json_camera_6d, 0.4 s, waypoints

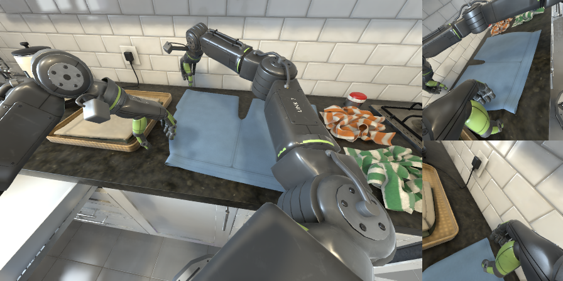R -108 -280 697, -4 66 75, -43 -69 58, 47, tips 15 16 124, 21 78 125, 4 78 125, -12 79 122, -27 81 109. L -141 -2 409, 0 72 70, -79 43 -44, 48, tips 15 -15 124, 21 -79 125, 4 -78 125, -12 -79 122, -27 -81 109. Base. Head -40 44. Camera 1280, 0 -72 -70
{"right": {"position": [-0.108, -0.280, 0.697], "rotation": [-0.903, 0.297, -0.309, -0.427, -0.692, 0.583], "gripper": 0.047, "thumb": [0.015, 0.016, 0.124], "index": [0.021, 0.078, 0.125], "middle": [0.004, 0.078, 0.125], "ring": [-0.012, 0.079, 0.122], "little": [-0.027, 0.081, 0.109]}, "left": {"position": [-0.141, -0.002, 0.409], "rotation": [0.611, 0.552, -0.568, -0.792, 0.426, -0.438], "gripper": 0.048, "thumb": [0.015, -0.015, 0.124], "index": [0.021, -0.079, 0.125], "middle": [0.004, -0.078, 0.125], "ring": [-0.012, -0.079, 0.122], "little": [-0.027, -0.081, 0.109]}, "base": [0.000, 0.000, 0.000], "head": [-0.699, 0.768]}

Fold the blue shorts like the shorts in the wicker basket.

{"right": {"position": [-0.109, -0.273, 0.721], "rotation": [-0.910, 0.291, -0.297, -0.415, -0.642, 0.645], "gripper": 0.048, "thumb": [0.015, 0.016, 0.124], "index": [0.021, 0.078, 0.125], "middle": [0.004, 0.078, 0.125], "ring": [-0.012, 0.079, 0.122], "little": [-0.027, 0.081, 0.109]}, "left": {"position": [-0.100, 0.016, 0.426], "rotation": [0.473, 0.615, -0.631, -0.881, 0.330, -0.338], "gripper": 0.048, "thumb": [0.015, -0.015, 0.124], "index": [0.021, -0.079, 0.125], "middle": [0.004, -0.078, 0.125], "ring": [-0.012, -0.078, 0.122], "little": [-0.027, -0.081, 0.109]}, "base": [0.000, 0.000, 0.000], "head": [-0.699, 0.769]}
